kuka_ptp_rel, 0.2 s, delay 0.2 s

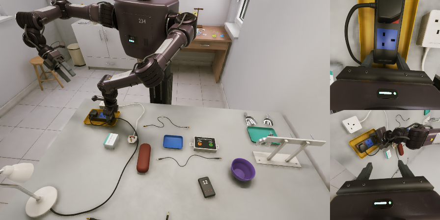R joints 116 85 -113 114 -69 37 -53, 404 -263 311, -1 63 -78, 0 78 63, 75. L joints 73 -4 -116 83 -50 -17 103, 353 -130 20, 7 -21 -98, -95 -32 0, 60. Torso joints 822. Base. Camera 820 463 745, -65 -30 -70, -43 90 1

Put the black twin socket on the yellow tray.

L: GRIP(75.6)
